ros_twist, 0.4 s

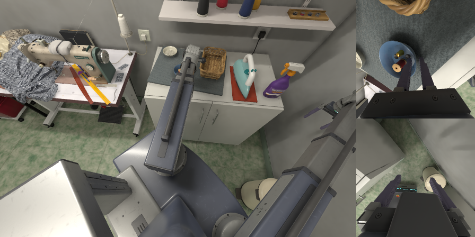R 793 -170 30, 0 0 -100, 0 -100 0, 80. L 460 525 41, 11 29 -95, -29 -91 -30, 20. Camera 2 50 710, 30 36 -88, 77 -64 0

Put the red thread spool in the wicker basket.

right_twist: {linear: {x: 0.000, y: 0.000, z: 0.000}, angular: {x: 0.00, y: 0.00, z: 0.00}}
right_gripper: {position: 0.080}
left_twist: {linear: {x: -0.008, y: 0.001, z: 0.006}, angular: {x: -0.31, y: -0.45, z: -0.15}}
left_gripper: {position: 0.020}
